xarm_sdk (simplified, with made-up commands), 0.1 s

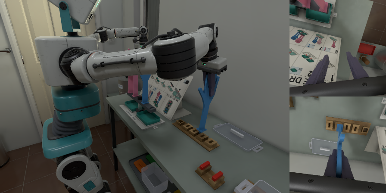R 556 -371 258, 34 0 -94, 1 100 0, 8. L 564 240 259, 0 0 -100, -37 93 0, 54. Base. Camera -17 -749 497, 48 79 -39, 86 -51 2
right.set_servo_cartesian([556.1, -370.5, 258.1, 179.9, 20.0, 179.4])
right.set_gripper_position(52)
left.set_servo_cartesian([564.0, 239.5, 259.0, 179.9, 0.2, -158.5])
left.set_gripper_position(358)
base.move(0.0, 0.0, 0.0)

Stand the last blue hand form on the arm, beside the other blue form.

right.set_servo_cartesian([534.8, -333.2, 276.7, 179.9, 20.1, 179.5])
right.set_gripper_position(0)
left.set_servo_cartesian([563.8, 239.7, 259.1, 179.9, 0.2, -158.5])
